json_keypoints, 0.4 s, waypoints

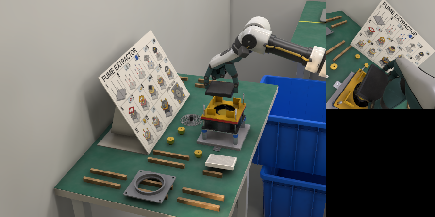R 503 -511 187, 0 0 -100, 100 2 0, 55, tips 15 -1 125, 15 93 125, 6 45 63, -10 43 55, -22 42 51. Base. Camera 173 787 893, 33 -80 -50, -93 -35 -6
{"arm": {"points": [503.1, -510.1, 307.5, 465.5, -511.3, 187.5, 540.9, -510.1, 187.5], "thumb": [15.0, -1.4, 124.6], "index": [15.1, 93.1, 125.5], "middle": [6.0, 44.7, 62.9], "ring": [-10.1, 43.2, 55.5], "little": [-22.0, 42.1, 50.7]}, "base": [0.0, 0.0, 0.000]}

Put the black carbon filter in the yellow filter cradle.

{"arm": {"points": [500.4, -513.8, 302.5, 470.4, -514.4, 182.5, 530.6, -513.7, 182.6], "thumb": [15.8, 14.5, 125.6], "index": [15.3, 76.8, 126.4], "middle": [6.0, 44.6, 63.2], "ring": [-10.3, 43.5, 55.2], "little": [-21.6, 42.1, 50.7]}, "base": [2.6, 7.5, -0.008]}
